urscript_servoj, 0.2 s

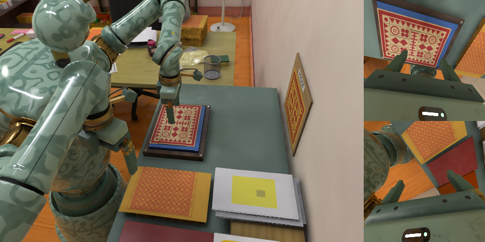R joints 138 57 -78 133 -99 132 -36, 338 -220 1041, 0 -1 -100, 94 -33 0, 110. L joints 142 29 -111 124 139 -85 111, 411 93 926, 0 0 -100, 2 -100 0, 83. Torso joints 179. Base. Camera 592 -574 1511, -17 72 -68, 98 17 -6
servoj([2.4042, 0.9997, -1.3583, 2.3282, -1.7223, 2.3086, -0.6251]) # right
rq_move(0) # right
servoj([2.4735, 0.5018, -1.9371, 2.1641, 2.4318, -1.4854, 1.9386]) # left
rq_move(63) # left
set_torso([0.179])
set_base([0.000, 0.000, 0.0000])

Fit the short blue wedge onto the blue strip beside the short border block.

servoj([2.4035, 1.0017, -1.3601, 2.3295, -1.7243, 2.3089, -0.6271]) # right
servoj([2.5357, 0.6117, -1.9460, 2.1881, 2.5127, -1.5643, 1.8843]) # left
rq_move(1) # left
